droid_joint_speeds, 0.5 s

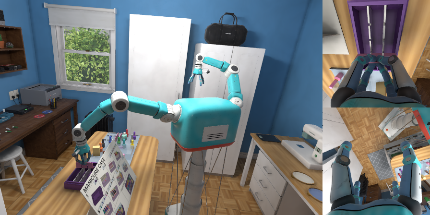R joints 131 53 -87 83 -48 104 151, 394 -141 523, 0 0 -100, 0 100 0, 126, tips 0 -73 123, 72 0 123, 0 72 123, -72 0 123. L joints 30 113 -106 70 -21 49 37, 64 785 102, -5 -6 -100, -33 94 -4, 4, tips 0 9 122, 8 0 123, 0 -9 122, -9 0 123. Torso joints 564. Base. Camera -978 747 824, 87 -37 -33, -36 -93 8

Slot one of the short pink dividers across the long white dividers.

[0.00, 0.00, 0.00, 0.00, 0.00, 0.00, 0.00, 0.00, 0.000, 0.000, 0.000, 0.000, 0.000, 0.000, 0.000, 0.000, 0.000, 0.000, 0.000, 0.000, -0.01, -0.04, -0.01, 0.00, 0.00, -0.06, 0.00, 1.00, 0.000, 0.000, 0.000, 0.000, 0.000, 0.000, 0.000, 0.000, 0.000, 0.000, 0.000, 0.000, 0.000, 0.000, 0.000, 0.000]
